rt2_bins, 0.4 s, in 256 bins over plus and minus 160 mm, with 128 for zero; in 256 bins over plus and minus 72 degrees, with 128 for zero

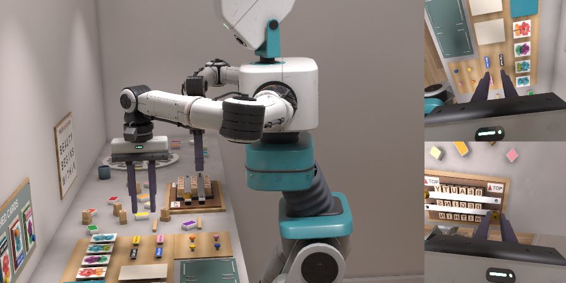R 298 -171 894, 0 0 -100, 10 -99 0, 27. L 359 380 942, 0 0 -100, 99 15 0, 31. Base. Camera 24 1797 1422, 11 -97 -22, -99 -11 -4

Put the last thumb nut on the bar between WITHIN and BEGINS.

0 128 128 126 128 128 128 213 128 128 128 128 128 128 192 128 128 128
